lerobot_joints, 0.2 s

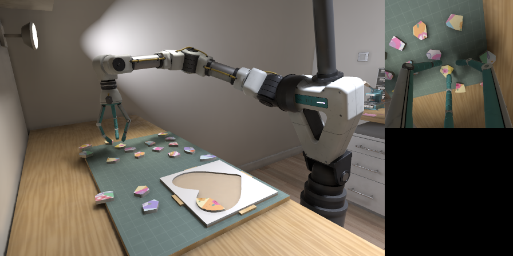R joints 139 52 -124 79 112 -88 61, 692 -449 866, -2 3 -100, 76 -65 -3, 42, tips 0 -27 200, 24 14 199, -24 14 200. Torso joints 156. Base. Camera 794 505 1169, -40 -87 -28, -90 43 -3
{"j1.pos": 139.0, "j2.pos": 51.9, "j3.pos": -124.0, "j4.pos": 79.1, "j5.pos": 112.3, "j6.pos": -87.8, "j7.pos": 61.0, "grip.pos": 24, "thumb_x.pos": 0.0, "thumb_y.pos": -27.3, "thumb_z.pos": 199.6, "index_x.pos": 23.7, "index_y.pos": 13.6, "index_z.pos": 199.3, "middle_x.pos": -23.6, "middle_y.pos": 13.9, "middle_z.pos": 199.9, "t1.pos": 156.5, "forward.pos": 0.0, "left.pos": 0.0, "turn_left.pos": 0.0}

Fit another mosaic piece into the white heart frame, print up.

{"j1.pos": 134.9, "j2.pos": 50.6, "j3.pos": -122.8, "j4.pos": 66.2, "j5.pos": 110.3, "j6.pos": -89.1, "j7.pos": 47.5, "grip.pos": 24, "thumb_x.pos": 0.0, "thumb_y.pos": -27.4, "thumb_z.pos": 199.6, "index_x.pos": 23.5, "index_y.pos": 14.1, "index_z.pos": 199.2, "middle_x.pos": -23.7, "middle_y.pos": 13.8, "middle_z.pos": 199.8, "t1.pos": 156.4, "forward.pos": 0.0, "left.pos": -0.1, "turn_left.pos": 0.0}
